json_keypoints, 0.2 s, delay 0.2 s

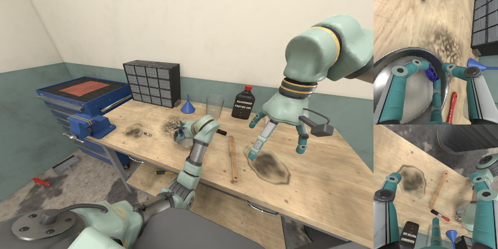R 443 -86 1133, 0 0 -100, 0 100 0, 142, tips 0 -82 147, 71 41 147, -71 41 147. L 590 259 943, 41 65 -64, 34 55 77, 34, tips 0 23 145, 24 -11 146, -24 -11 146. Camera 107 33 1396, 74 31 -60, 38 -92 0
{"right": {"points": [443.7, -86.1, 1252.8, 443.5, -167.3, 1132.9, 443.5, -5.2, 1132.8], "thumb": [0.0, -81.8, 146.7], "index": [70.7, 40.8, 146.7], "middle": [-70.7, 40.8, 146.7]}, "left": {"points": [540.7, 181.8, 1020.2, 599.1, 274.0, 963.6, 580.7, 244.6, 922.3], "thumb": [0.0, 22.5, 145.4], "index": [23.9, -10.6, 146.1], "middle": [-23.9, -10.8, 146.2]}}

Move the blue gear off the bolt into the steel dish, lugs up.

{"right": {"points": [443.8, -86.0, 1252.8, 443.6, -167.1, 1132.8, 443.7, -5.0, 1132.7]}, "left": {"points": [535.7, 174.0, 1012.8, 591.4, 262.1, 950.4, 578.2, 240.9, 920.6], "index": [18.7, -10.1, 144.8], "middle": [-18.8, -10.4, 144.9]}}
